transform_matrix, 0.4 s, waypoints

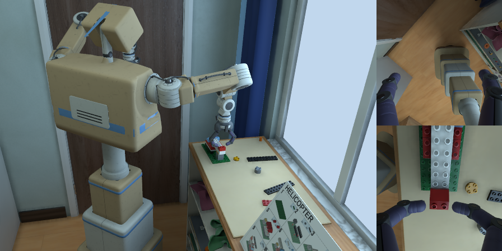R 380 -374 968, 0 0 -100, 69 -73 0, 38, tips 0 -28 130, 0 27 130. L 374 167 1181, 0 0 -100, 0 -100 0, 126, tips 0 75 146, 0 -74 147. Base. Camera -1020 -885 1857, 79 40 -46, 46 -89 3
right matrix: 0.727 0.687 0.002 0.380 0.687 -0.727 0.001 -0.374 0.002 0.001 -1.000 0.968; gripper: 0.038; thumb: 0.000 -0.028 0.130; index: 0.000 0.027 0.130
left matrix: 1.000 0.000 -0.003 0.374 0.000 -1.000 0.001 0.167 -0.003 -0.001 -1.000 1.181; gripper: 0.126; thumb: 0.000 0.075 0.146; index: 0.000 -0.074 0.147
base: 0.000 0.000 0.000

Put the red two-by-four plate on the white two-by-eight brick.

right matrix: 0.762 0.648 0.002 0.374 0.648 -0.762 0.002 -0.383 0.003 0.000 -1.000 0.988; gripper: 0.029; thumb: 0.000 -0.025 0.129; index: 0.000 0.023 0.130
left matrix: 1.000 0.000 -0.002 0.374 0.000 -1.000 0.000 0.167 -0.002 0.000 -1.000 1.181
